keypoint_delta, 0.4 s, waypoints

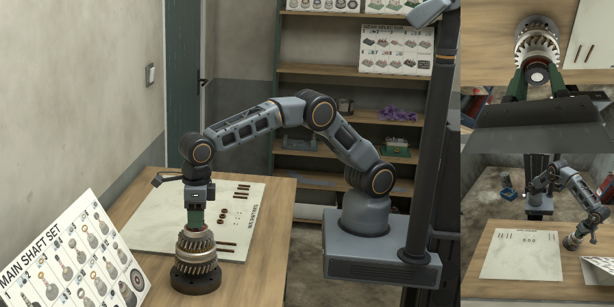R -72 611 1215, 0 100 0, 0 0 100, 40. Base. Camera 793, 1 34 94, 100 -2 0

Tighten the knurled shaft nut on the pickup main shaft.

R500500500483500547517501453 B500500500
